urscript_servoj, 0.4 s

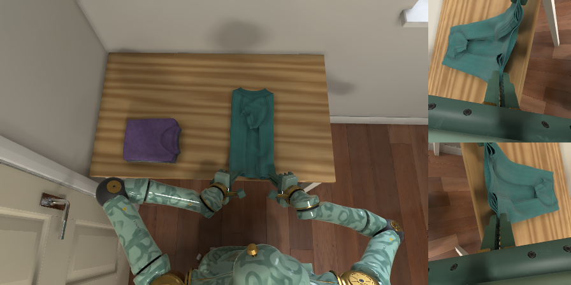R joints 49 42 -62 137 50 -89 7, 450 -78 884, 60 41 -69, 76 -1 65, 4. L joints 102 40 -118 135 38 -67 40, 456 61 886, 59 -43 -68, -75 2 -66, 4. Torso joints 262. Base. Camera 212 102 2015, 31 3 -95, 2 -100 -3
servoj([0.8571, 0.7367, -1.0761, 2.3926, 0.8788, -1.5502, 0.1210]) # right
rq_move(246) # right
servoj([1.7820, 0.6929, -2.0529, 2.3570, 0.6694, -1.1643, 0.6935]) # left
rq_move(245) # left
set_torso([0.262])
set_base([0.000, 0.000, 0.0000])

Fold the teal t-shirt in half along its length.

servoj([1.0705, 0.7170, -1.0187, 2.3395, 1.3720, -1.7051, 0.2228]) # right
rq_move(247) # right
servoj([2.0341, 0.6810, -2.0491, 2.3019, 1.1509, -0.9613, 0.4735]) # left
rq_move(255) # left
set_base([0.000, 0.000, -0.0003])
